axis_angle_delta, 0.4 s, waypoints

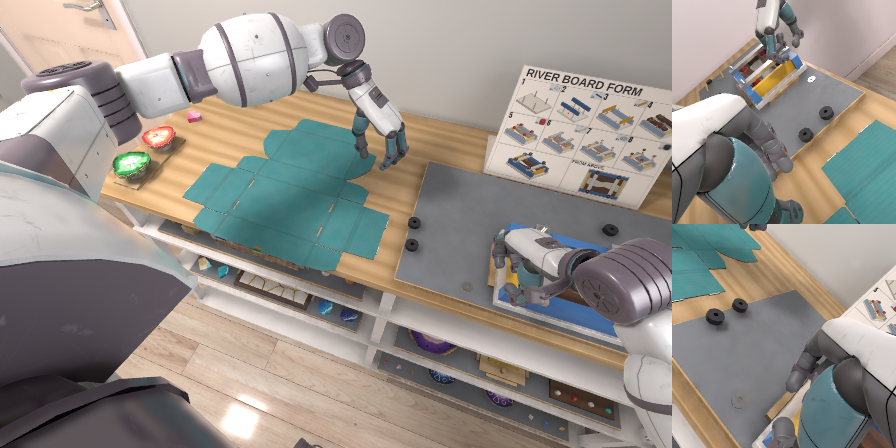R 531 -76 93, 0 0 -100, 82 58 -1, 18, tips 24 31 133, 25 85 135, 9 54 93. L 641 280 145, 0 0 -100, 0 100 0, 34, tips 21 -31 154, 30 -85 155, 5 -85 155. Base. Camera 107 40 676, 49 32 -81, 55 -84 0

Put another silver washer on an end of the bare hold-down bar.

right position: -0.8 3.7 -5.3; rotation: 0.04 -0.07 -1.00 4.7; gripper: 1.8; thumb: 0.0 0.0 0.0; index: 0.0 0.1 0.0; middle: 0.0 0.0 0.0
left position: 0.0 0.0 0.0; gripper: 3.4; thumb: -0.1 0.1 0.0; index: 0.0 -0.1 0.0; middle: 0.0 0.0 0.0
base: 0.0 0.0 0.0
